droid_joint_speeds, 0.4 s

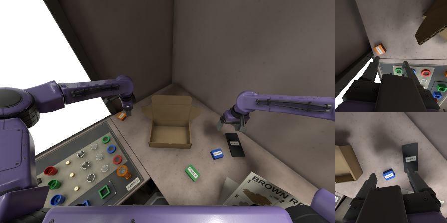R joints 135 52 23 111 -54 -65 56, 462 -314 165, 0 1 -100, -2 -100 -1, 86. L joints 105 34 56 85 -63 -85 6, 583 237 167, 11 21 -97, -91 -37 -18, 65. Torso joints 786. Base. Head 0 52. Camera 124 0 735, 62 0 -79, 0 -100 0

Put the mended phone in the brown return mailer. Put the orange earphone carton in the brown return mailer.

[-0.10, 0.35, -0.18, -0.19, -0.25, 0.09, -0.39, 0.01, -0.34, -0.08, 0.05, -0.52, -0.41, 0.15, -1.58, 0.25, 0.001, 0.000, 0.000, 0.000, 0.00, 0.00]
